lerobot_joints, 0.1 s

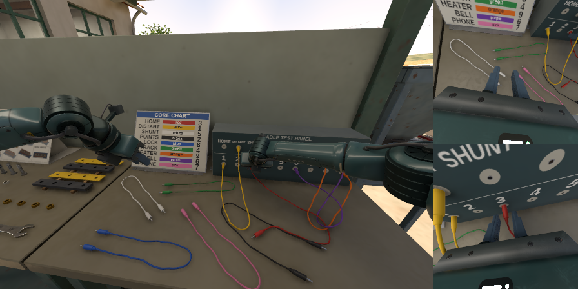R joints 99 15 -113 69 -113 54 69, 688 -78 92, 65 -1 -76, -1 -100 1, 26. L joints 131 71 -114 122 -95 67 42, 479 281 227, 60 -11 -79, -18 -98 1, 26. Torso joints 386. Base. Camera 121 11 466, 89 11 -43, 12 -99 0
{"right_j1.pos": 99.3, "right_j2.pos": 14.5, "right_j3.pos": -112.6, "right_j4.pos": 69.1, "right_j5.pos": -113.3, "right_j6.pos": 53.6, "right_j7.pos": 68.8, "right_grip.pos": 23, "left_j1.pos": 131.3, "left_j2.pos": 71.0, "left_j3.pos": -114.2, "left_j4.pos": 121.7, "left_j5.pos": -95.2, "left_j6.pos": 67.2, "left_j7.pos": 42.4, "left_grip.pos": 24, "t1.pos": 386.3, "forward.pos": 0.0, "left.pos": 0.0, "turn_left.pos": 0.0}

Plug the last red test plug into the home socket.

{"right_j1.pos": 104.8, "right_j2.pos": 18.9, "right_j3.pos": -111.8, "right_j4.pos": 80.7, "right_j5.pos": -113.4, "right_j6.pos": 58.5, "right_j7.pos": 73.3, "right_grip.pos": 23, "left_j1.pos": 131.3, "left_j2.pos": 71.0, "left_j3.pos": -114.2, "left_j4.pos": 121.7, "left_j5.pos": -95.3, "left_j6.pos": 67.1, "left_j7.pos": 42.4, "left_grip.pos": 24, "t1.pos": 386.4, "forward.pos": 0.2, "left.pos": 0.0, "turn_left.pos": 0.0}
